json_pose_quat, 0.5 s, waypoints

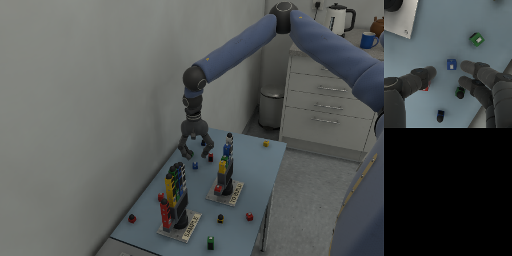R 763 -159 84, -2 0 -100, 91 41 -2, 40, tips 0 -32 176, 15 30 178, -15 30 178. Base. Camera 176 768 941, 45 -70 -55, -85 -52 -4
{"arm": {"position": [0.763, -0.159, 0.084], "rotation": [0.006, -0.542, -0.840, 0.006], "gripper": 0.040, "thumb": [0.000, -0.032, 0.176], "index": [0.015, 0.030, 0.178], "middle": [-0.015, 0.030, 0.178]}, "base": [0.000, 0.000, 0.000]}

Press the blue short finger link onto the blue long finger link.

{"arm": {"position": [0.770, -0.163, 0.067], "rotation": [-0.001, -0.585, -0.811, 0.000], "thumb": [0.000, -0.032, 0.175]}}
